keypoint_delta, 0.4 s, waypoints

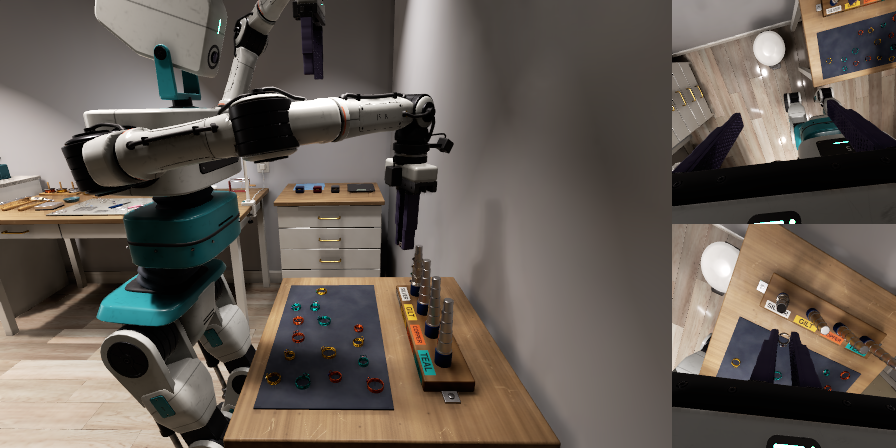R 139 264 673, -2 100 1, 29 1 -96, 17. L -55 -94 963, 0 100 0, -12 0 -99, 128. Base. Camera 420, -1 31 95, 100 2 0

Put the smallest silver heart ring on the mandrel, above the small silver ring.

R535500522516500483493500514 L500500500500500500500500500 B500500500
